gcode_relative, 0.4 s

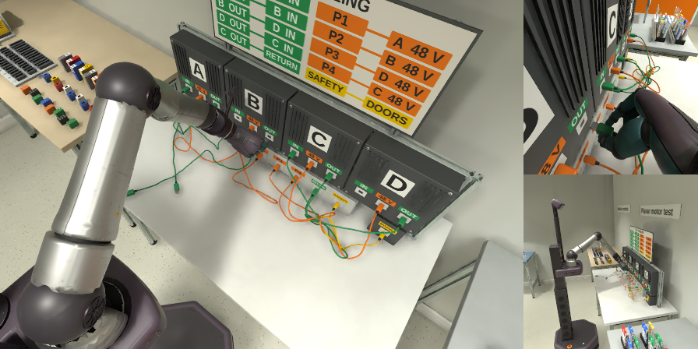R 692 77 971, 56 -2 -83, -3 -100 0, 5, tips 18 32 124, 16 59 126, 6 45 62, -10 43 56, -22 42 51. Base. Camera 153 -298 1760, 47 32 -83, 60 -80 3

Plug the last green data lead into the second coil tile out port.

G91 G1 X8.8 Y-0.5 Z1.0 A-0.8 B0.7 C2.7 S0.0
